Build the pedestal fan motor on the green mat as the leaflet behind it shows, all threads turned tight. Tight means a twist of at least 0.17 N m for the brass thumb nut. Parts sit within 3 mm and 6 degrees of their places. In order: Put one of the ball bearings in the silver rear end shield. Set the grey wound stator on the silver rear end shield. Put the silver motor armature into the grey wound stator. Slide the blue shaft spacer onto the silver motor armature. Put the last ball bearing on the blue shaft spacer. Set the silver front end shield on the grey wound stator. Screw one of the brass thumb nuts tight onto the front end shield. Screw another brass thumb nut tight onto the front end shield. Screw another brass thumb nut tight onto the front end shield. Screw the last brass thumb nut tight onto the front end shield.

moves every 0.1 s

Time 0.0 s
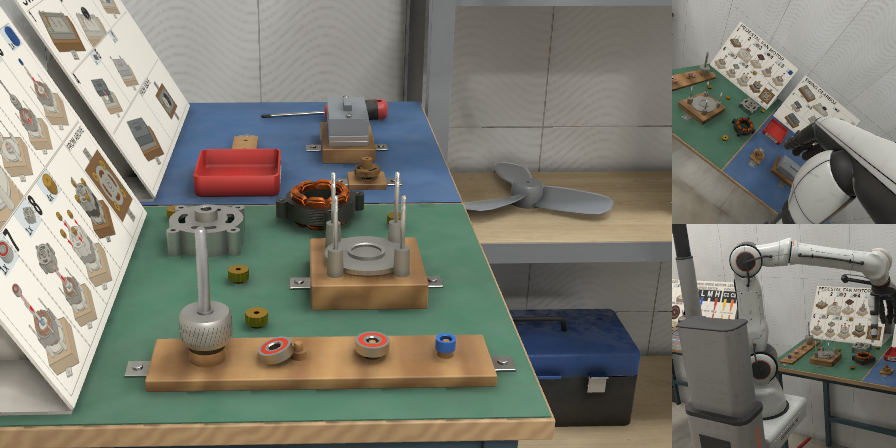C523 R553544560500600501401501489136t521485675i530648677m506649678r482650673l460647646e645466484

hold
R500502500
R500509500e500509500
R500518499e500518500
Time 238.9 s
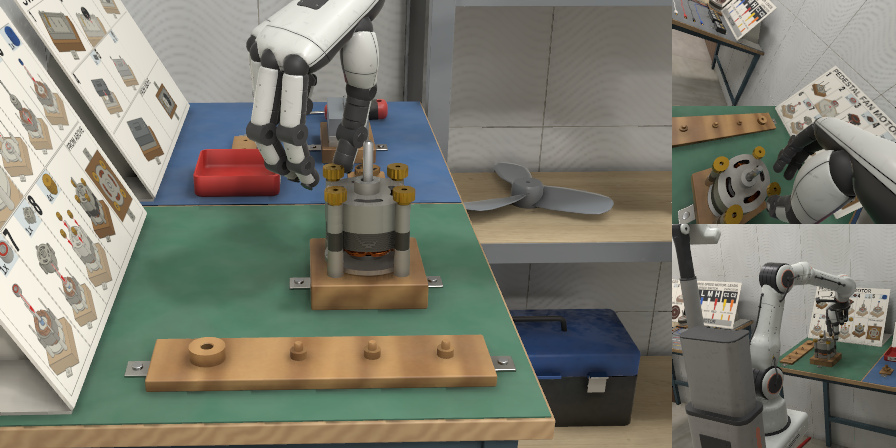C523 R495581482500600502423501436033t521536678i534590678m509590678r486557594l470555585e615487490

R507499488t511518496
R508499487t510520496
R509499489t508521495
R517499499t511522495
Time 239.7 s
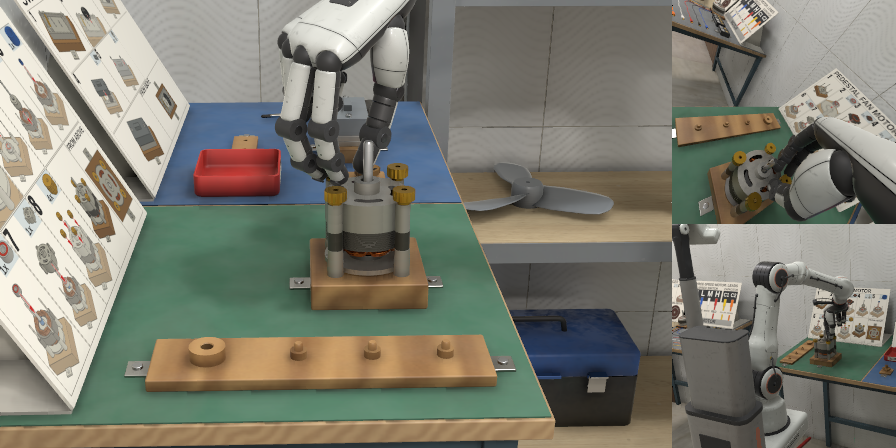C523 R502581483499600501423500436019t529553674i534590678m509597679r486557594l470555585e622485490

R494501511t491486503i500499500m500493498
R494500512i500501500m500491498
R494499512m500492498
R494499513t499499500
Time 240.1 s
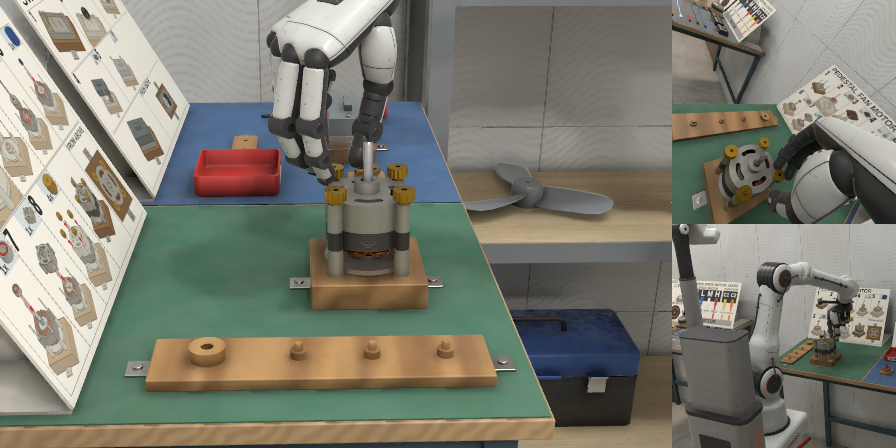C523 R499581487500600500423500436028t522543676i535597679m509588677r486557594l470555585e618486491

R491500511i498494499
R486500497i498491498m500502500
R482500484i499491498m500503501
R491499482i500498499m500503501
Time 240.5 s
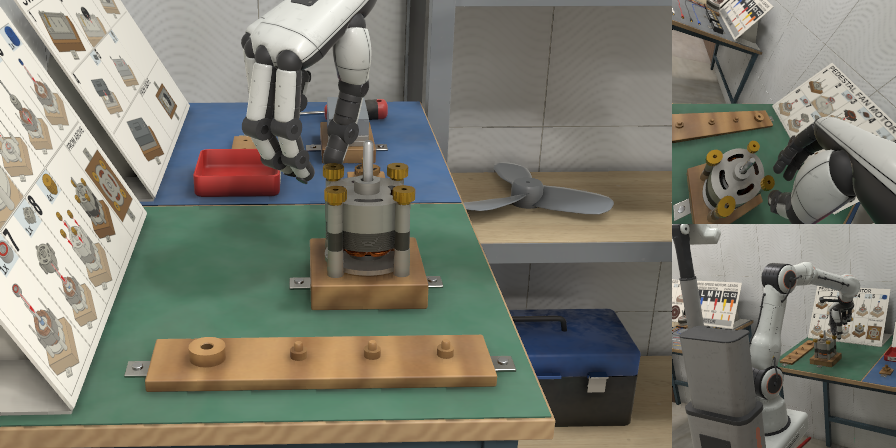C523 R492581484501600501423501436025t521542676i533588677m509590678r486557594l470555585e613488492

R502499488i500501500
R508498492i500502501m500501500
R508499492t504502500
R506500493t507503500
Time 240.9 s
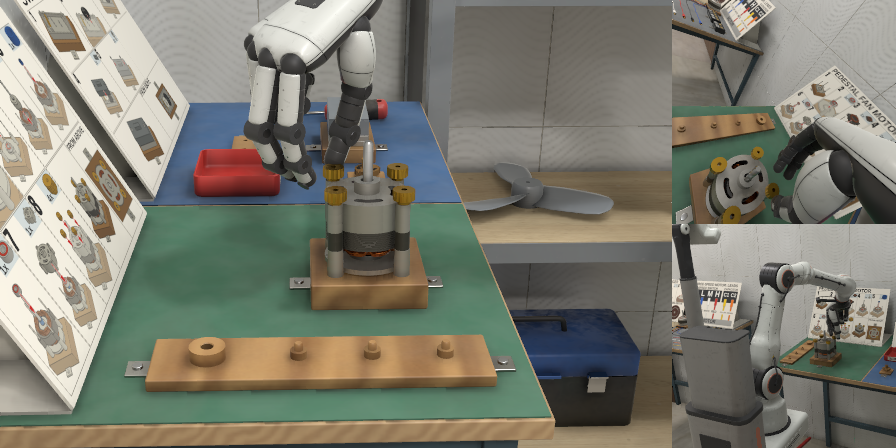C523 R494581482500600502423501436031t513539676i533590678m509591678r486557594l470555585e615487491

Rt510504500
Rt512506500
Rt514507500
R504500497t511506500i500499500
R510500501t509508499i500497499m500498499r500500499l501500499
R514499505499498500500t508512498i500496499m500496499r500500496l501500496
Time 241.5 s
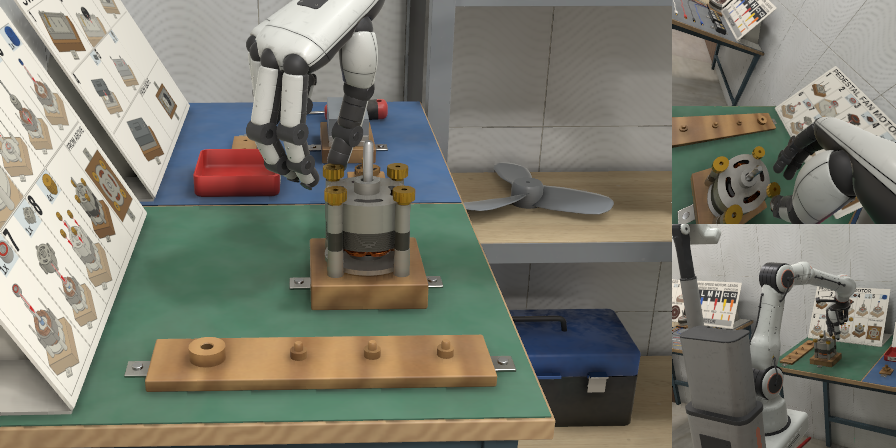C523 R495581482500600502423501436030t516539677i533589678m509591678r486557594l470555585e616487491

R511498504500485500500t506505500i501500500m500499500r500499500l501500500
R504499503500471499500t502502500i500502501r500500501l500500501
R501500501500464499500
R500500502499463499500t500499500
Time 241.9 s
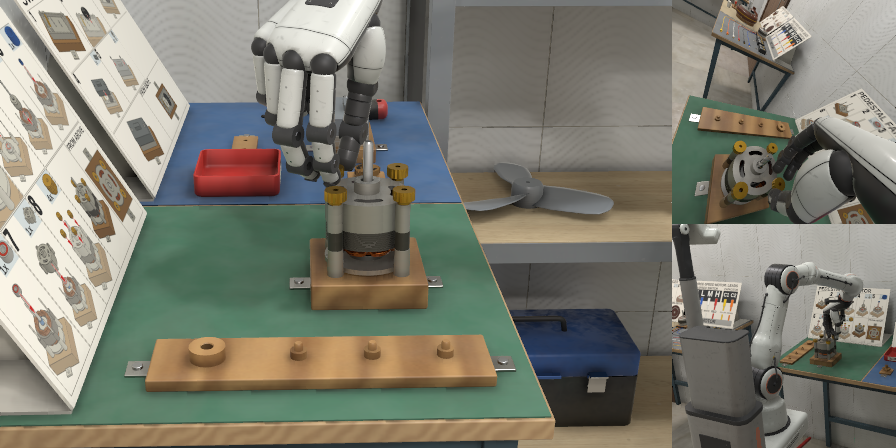C523 R498581483499600502452501412024t522544677i533590678m509589677r486557593l470555584e608490493

R501499502499463498500
R501500501499464498500
R501501501496475499500t499500500
R501501502493488499500
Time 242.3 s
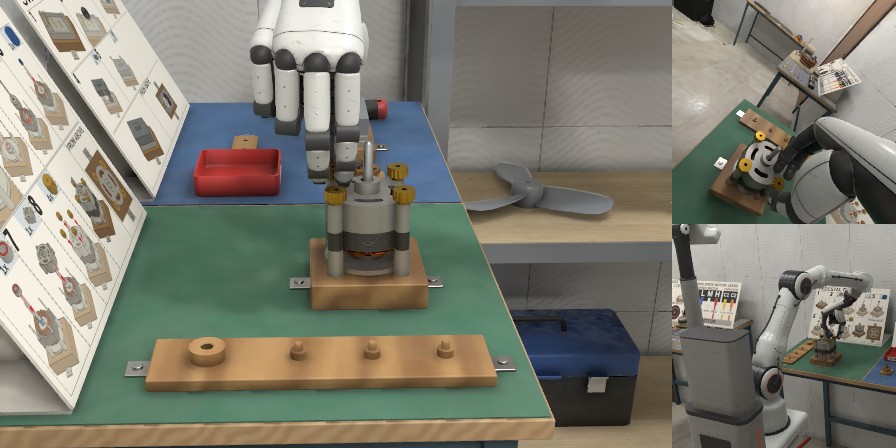C523 R498581483499600499498499400024t522544677i533590678m509589678r486557594l470555584e594498496

R501501504492494498500
R501501503492495498500
R500501502495497499500
hold
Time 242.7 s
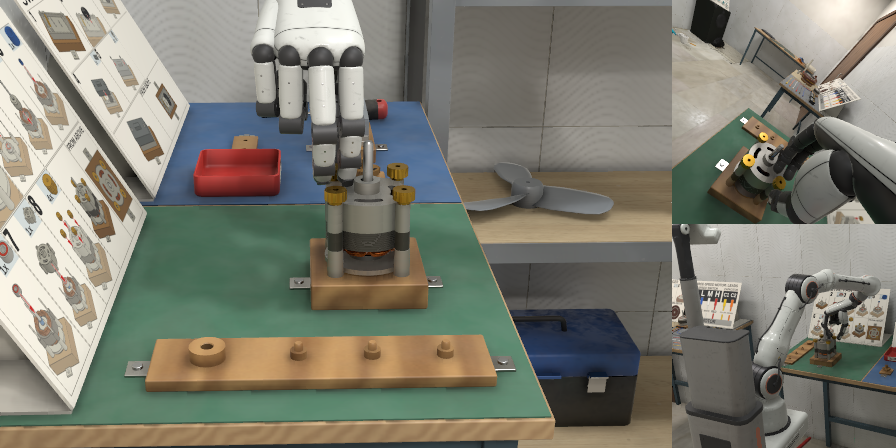C523 R498582484500599489506489401024t521544677i533590678m509589678r486557594l470555584e589502499

hold
hold
Rt500503500i500496499m500498500
Rt500505500i500494499m500496500
Ri500494500m500496500
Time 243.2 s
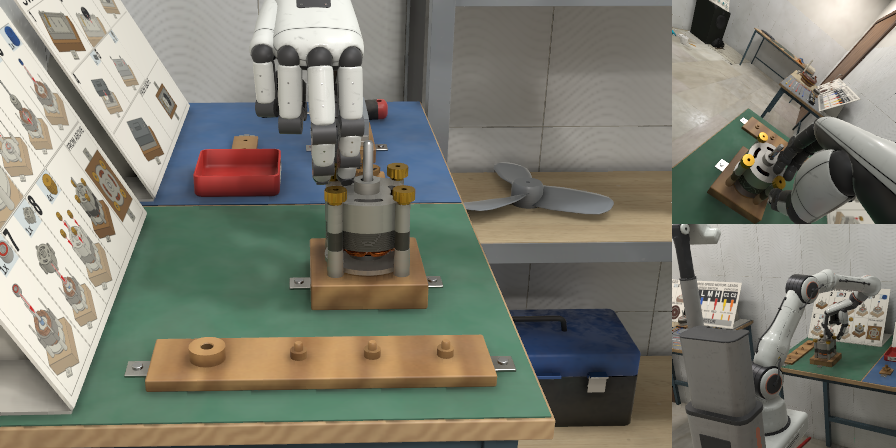C523 R498582483501599489506489401019t521546677i533586678m509588678r486557594l470555584e589502499

Rt500504500i500496500m500496500
Rt500499500i500496500m500496500
Ri500495500m500496500
Ri500499500m500495500
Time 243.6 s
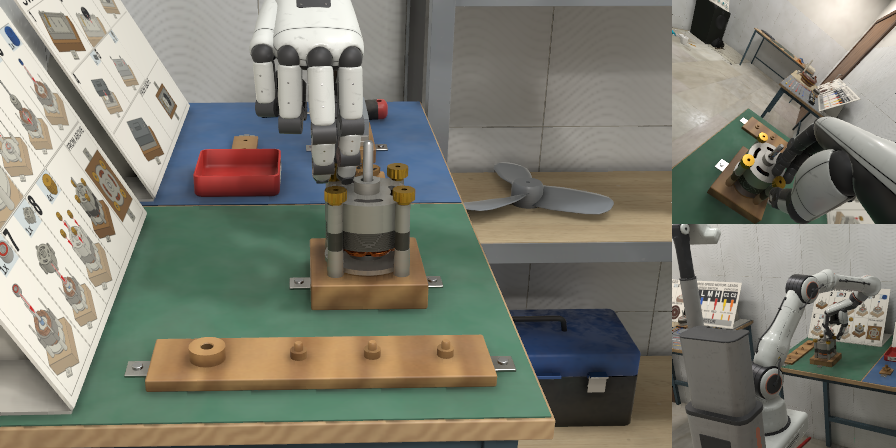C523 R498582483501599489506489401015t521546677i534582678m509583678r486557594l470555584e589502499

Rt500502500i500499500m500500499
Rt501514497i499495498m500497498r500500498l500500498
Rt502522493i498490496m499493496r500500496l501500496
R501499500500501500500t502521493i498489496m499491496r500500496l501501496
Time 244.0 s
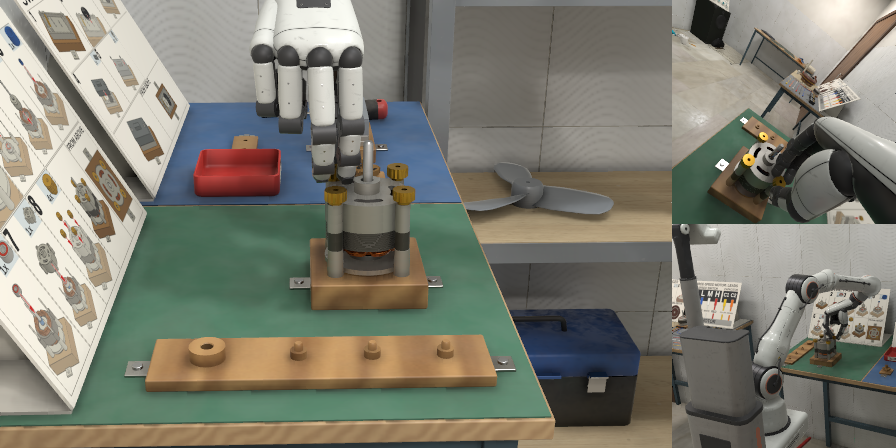C523 R498582484501599489506489401010t522550676i534581678m509581677r486557591l470556582e589502499

R502499499500507500500t502521493i498489496m499490496r500500496l501501496
R502498499500514500500t502521493i498488496r500500496l501501496
R502498499499518500500t503524492i497487496m500490496r500501496
R502498499499518501500t504527490i497486495m500488495r500501496l500501497
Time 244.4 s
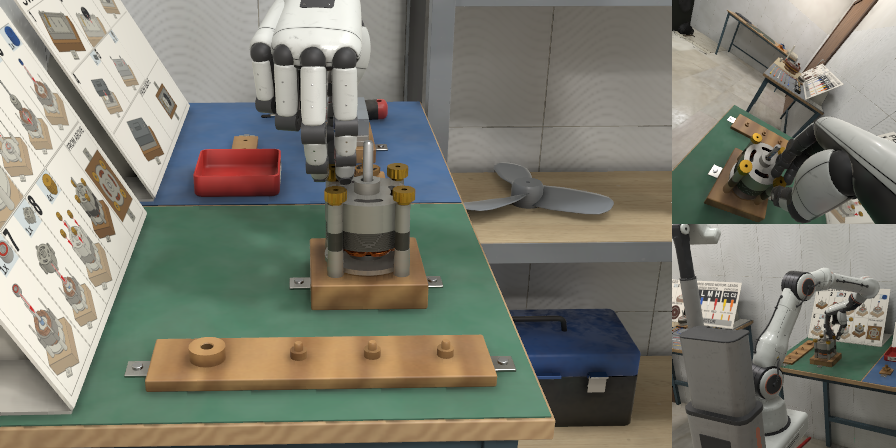C523 R498582484499599488485489402009t519550676i534579678m509581677r486558586l470557577e595498499

R502498499500518501500t506529489r500501496l500501497
R502499499500518501500m499487494r500501496l500501497
R501498499500518501500r499501496l500501497
R501498499500518501500
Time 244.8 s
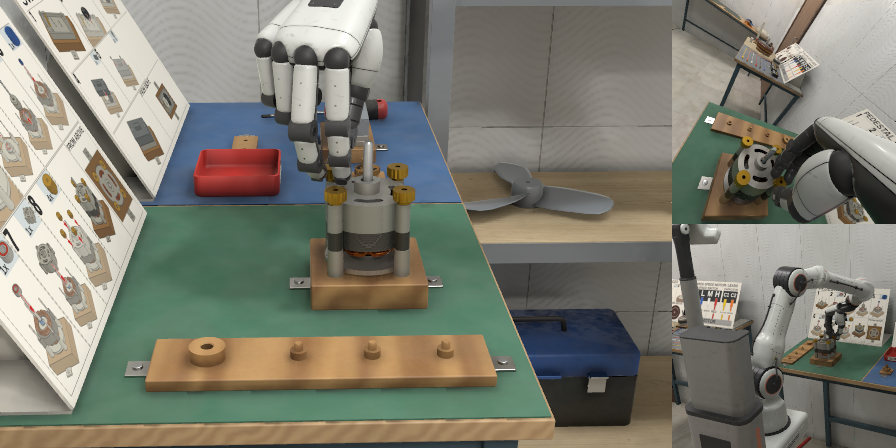C523 R498582484496599489459489409008t517550676i534578678m509581678r486559581l469558573e604493497

R501498499500519501500t509529489r499502498l500501498
R501498499500518501500
R501498499501518501500
R501498499501519501500t511529489m499486493r500502499
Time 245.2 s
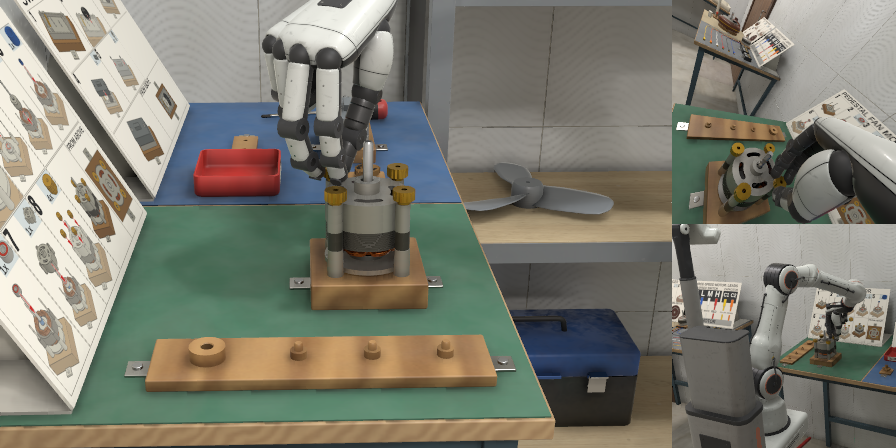C523 R498582483494599491437489423008t517550676i534578678m509582678r485560580l469559572e613488494

R501498499500519501500
R501499499500518502500
R501498499500518501500t512529490i496487495
R500498499501517501500
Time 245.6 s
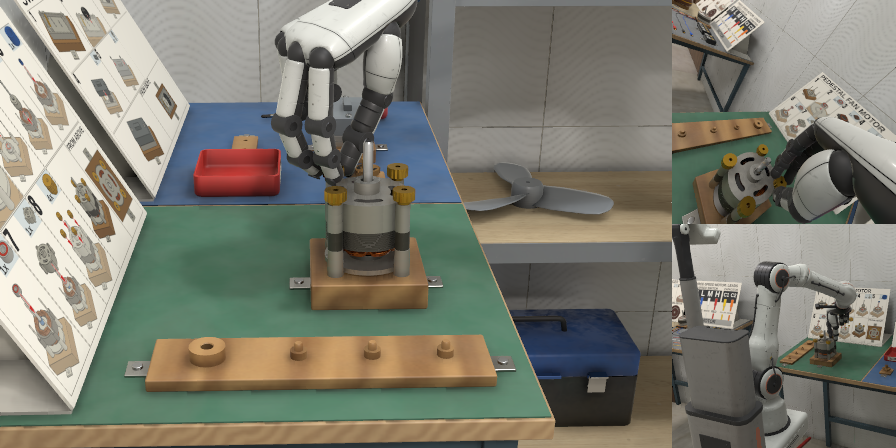C523 R499582483491599493419489443008t516550676i534578678m508582678r486561579l469559572e622485491

R500498500501511501500t514529490m500485493
hold
hold
Rt515529489
hold
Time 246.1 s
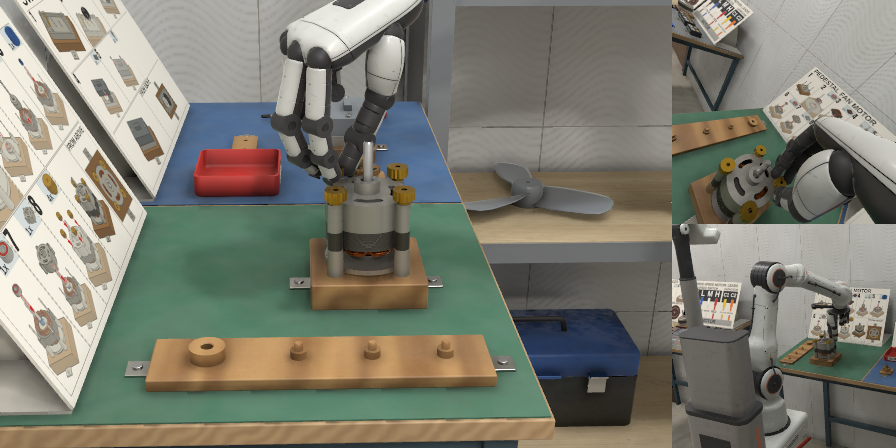C523 R498582483490599495416489447008t516550676i534578678m509582678r486561579l469559572e625484490

hold
Rt508515496i498493498m499492497
R500498500500501499500t499500500i500499500m500499500
R498497499503501495500t500499500i500501500m500501500
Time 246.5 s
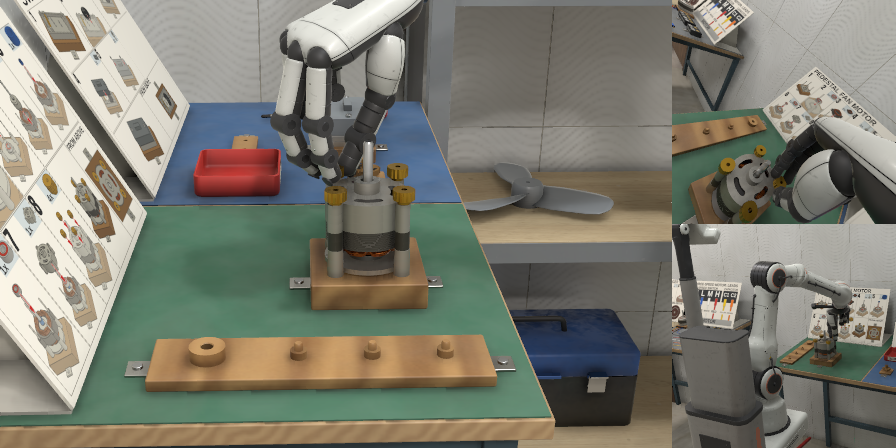C523 R498581483491599495416489447010t516549676i534579678m508583678r486561579l469559572e625484490

R496497499506499491500t500499500i500502500m500502500
R497497500506487493500t501499499i500503499m500502499
R499498501503474497500t501499500i500503500m500503500
R500498501500466499500t503495500i500509500m500505500r500498505l501498505
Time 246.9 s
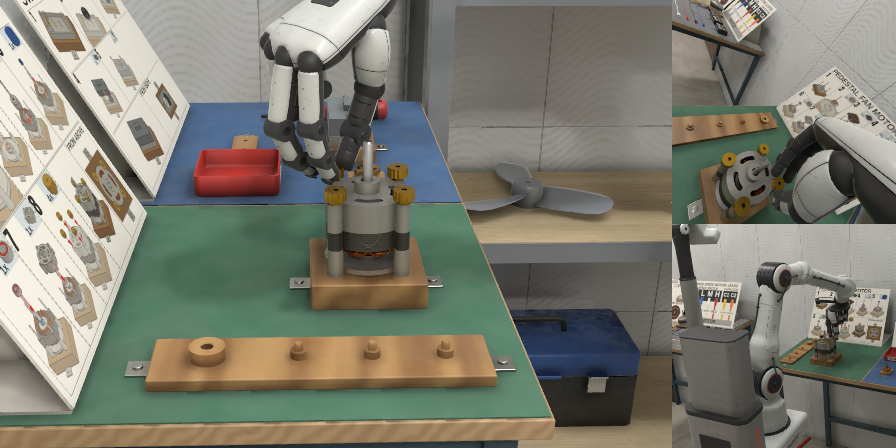C523 R498581483500600501427501432016t516546676i534582678m509585678r486561579l469559572e616487491

R501499501499461500500t504495500i500509500l500498504
R501500501499457499500t504498500i499506500r500497510l501497508
R501500501500456499500i499501500r500499506l501499505
R500500501498464499500r500500505
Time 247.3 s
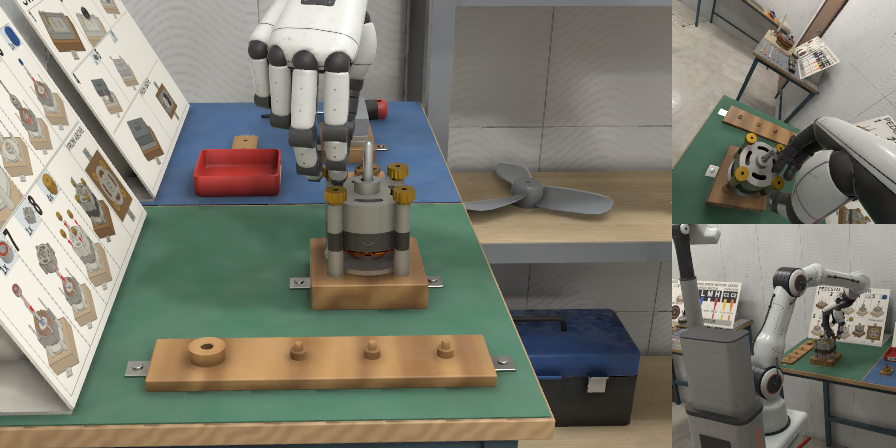C523 R498581483498600502481501402026t520543676i534590678m508589678r486558589l469556580e599495495

R501500501494479498500t501501500i500499500r500500503l500500502
R501502502492490498500r500500503l500500502
R501502502492494499500l500500502
R501501502493495499500r500499502l501500502
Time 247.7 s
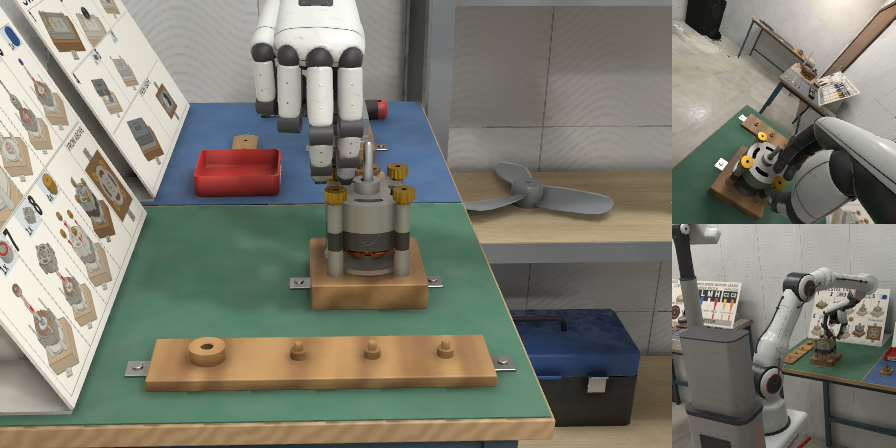C523 R498581483499600492503492400024t521544676i534589678m509589678r486558592l469556582e591501498

Rl501500502
hold
R501499499r500500501l500500501
hold
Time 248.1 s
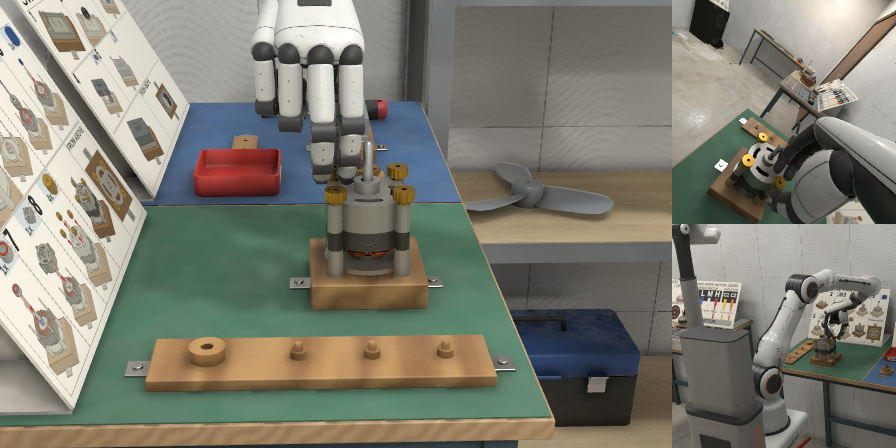C523 R498581483500599488506488401024t521544676i534589678m509589678r486557593l470556584e589502499

hold
Rt500501500i500498500m500497500
Rt500504500i500496500m500495500
Ri500496500m500495500
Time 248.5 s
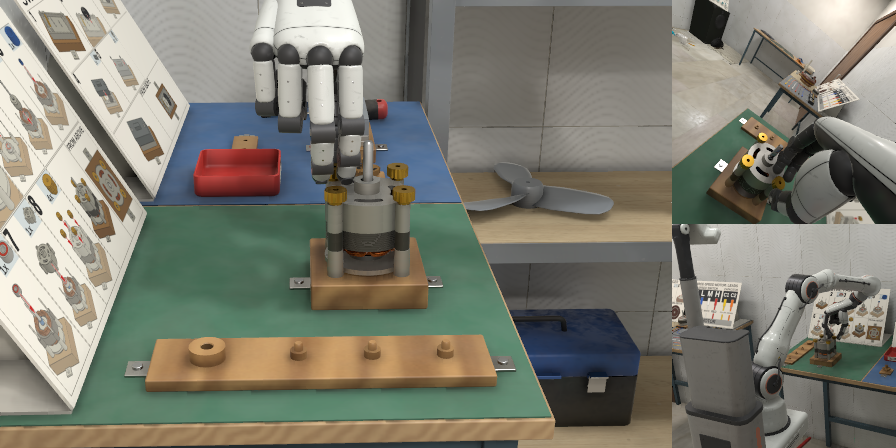C523 R498581483500599488506488401019t521546676i534587678m508586678r486557594l469556584e589502499

Rt500504500i500495500m500495500
Rt500499500i500495500m500495500
Ri500495500m500495500
Ri500499500m500494500
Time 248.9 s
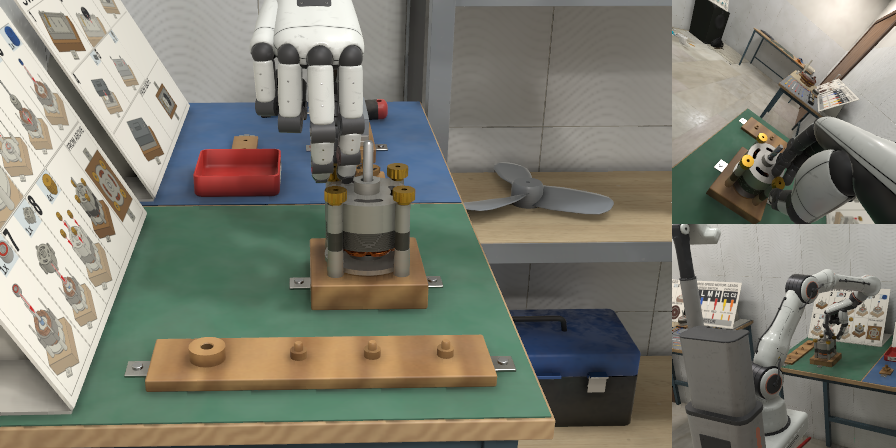C523 R498581483500599488506488401014t521545677i534582678m509580679r486557594l469556584e589502499

Rt501505499i499498499m500498498r500500499
Rt502517495i498493497m500493495r500500496l501500497
Rt503527491i498488495m499489493l501501496
R501499501500501500500t502524492r500500496
R501499500500507500500i498489496r500500496l501501496
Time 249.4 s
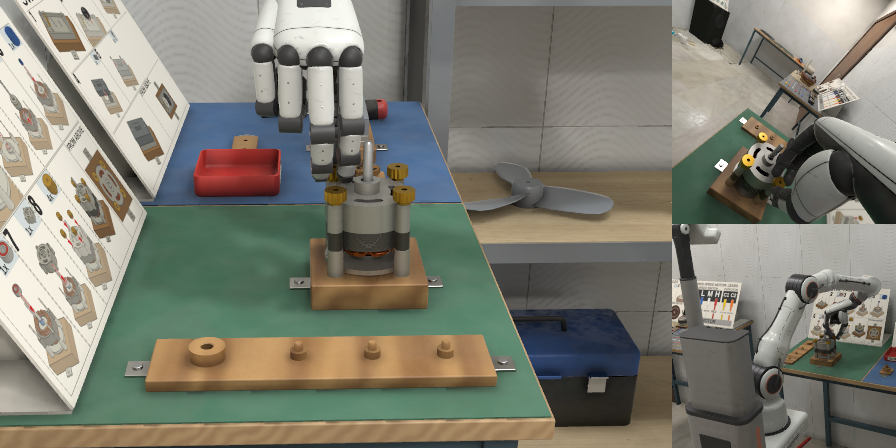C523 R498582483501599489505489401009t521549676i534581677m508579677r486557590l470557581e589502499

R502499500500514500500t503523492i497489496m500488495r500500496
R502498500500517500500m500489495r500501496l500501497
R501498500500518500500t504522493r500501496l500501497
R501499500500518501500t506525491i498488496m499486493r500501496l500501497
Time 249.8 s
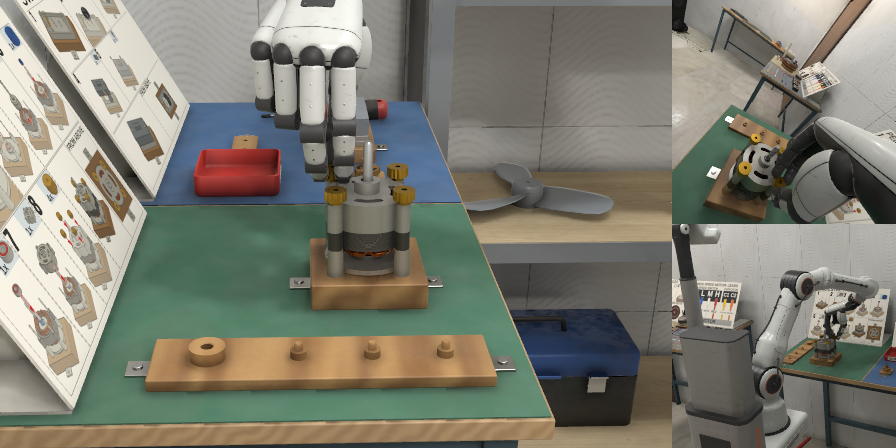C523 R498582483499599489482489402010t518549676i533580677m508580678r486558585l470558577e597497498

R501499500500518501500t507527491r499501496l500501497
R501499500500518501500t509527491r499501497l500501497
R502499500500518501500r499501497
R502499499500518501500t510526491i496487495r500502498
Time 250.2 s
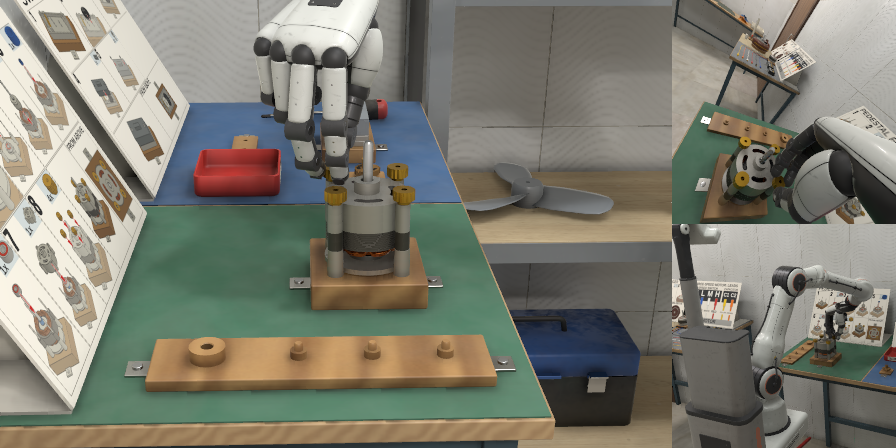C523 R498582484496599490456489411007t516550675i535580678m508578677r486559581l469559573e606491496

R502499499500518501500
R503498498500517501500t512526491i496486494m500490495r500502499
R502498498500518501500
R502499498500518501500
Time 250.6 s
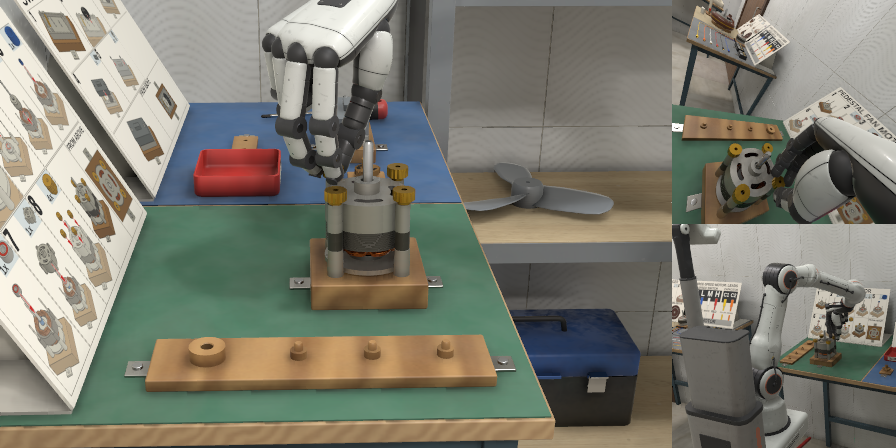C523 R498582484493599491434489426007t515550675i534580677m508578677r486561579l469559572e615487493

R502499498501518501500t514526491
R502498499501518501500
R501498499500517501500t515527490m500487494
R501498499500511501500
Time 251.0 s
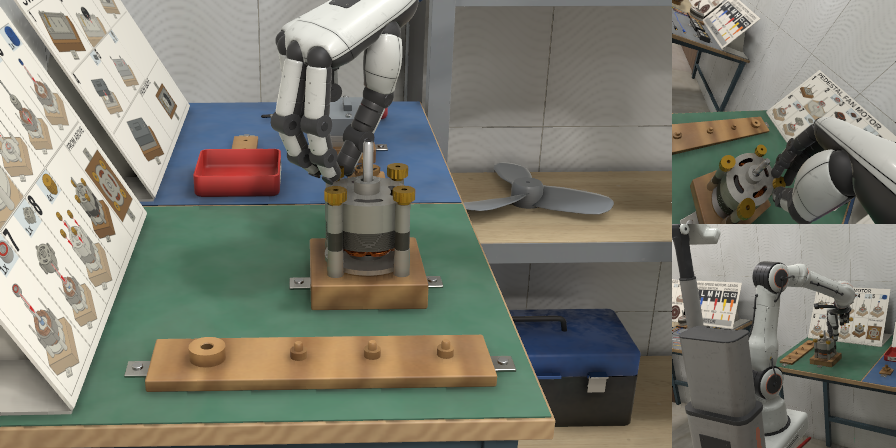C523 R498581483491599494417489445008t516550675i534579677m508580678r486561579l469559572e624485490

hold
R500499500
Rt515527490m499485493
R500498500500501500500
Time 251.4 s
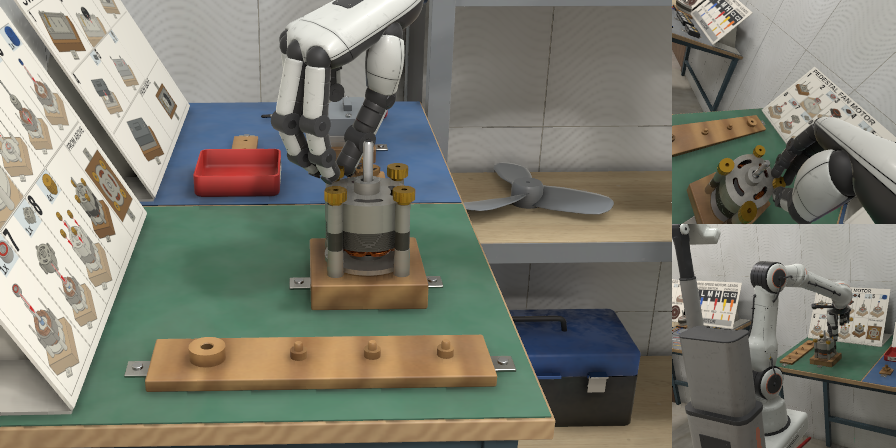C523 R498581483490599494416488448008t517550675i534579677m509581678r486561579l469559572e625484490

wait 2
Rt512522492i497490496m500488494
Rt505508498i499496499m500495498
R500497500t500499500i500501500m500501500
R500494500t500499500
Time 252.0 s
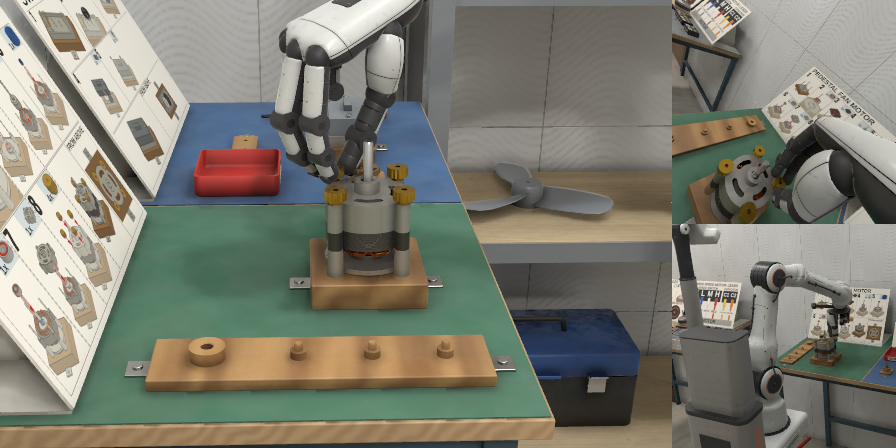C523 R498581483490599494415489448012t517547676i535581677m509582678r486561579l469559572e625484490

R500482500502501498500t500499500i500502500m500502500
R500470500503500495500t500499500i500502500m500502500
R501464499504500494500t501496500i500506500m500507500r500499502l500499502
R504464500504500494500t502490501i500512501m500512500r500498506l501497504
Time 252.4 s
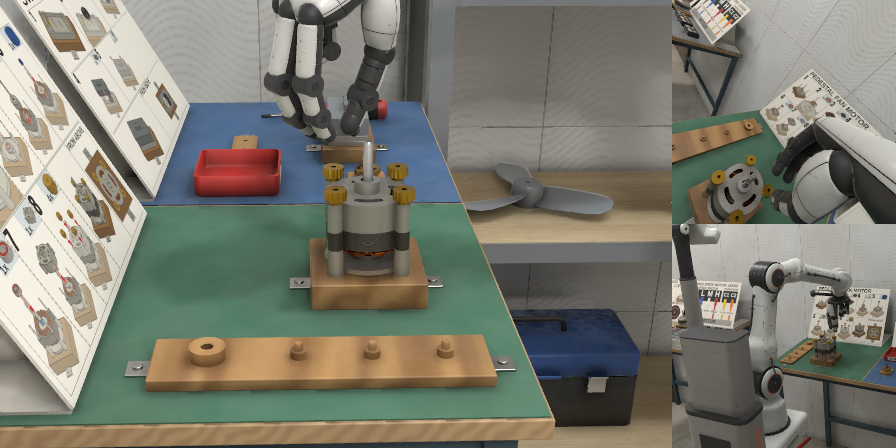C523 R498569483496600499414496448019t518545676i534585677m509586678r486560581l469559574e626484489

R511464500503500496500t503488501i500515501m500514500r500498505l501497508
R519465501502500497500r500498509l500499505
R527466501t502496500i499506500l500499503
R529470502r500499507l501500502
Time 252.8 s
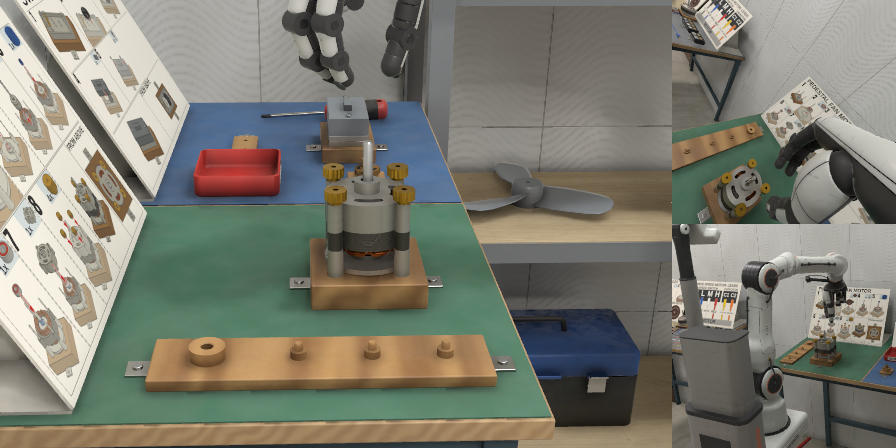C523 R507554483499600501414500448042t520535677i534598678m509598678r486557590l469556580e634483488

R520483502r500500503l501500502
R507495501r500500503l501500502
Rl500500503
R500500500
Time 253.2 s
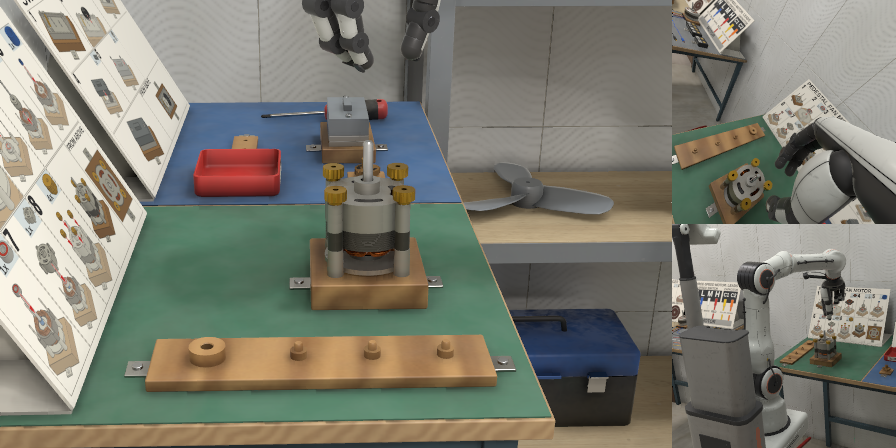C523 R510551484500600501414500448042t521535677i533599678m509599678r486557594l470556583e638483487

Rl500500502
hold
hold
hold
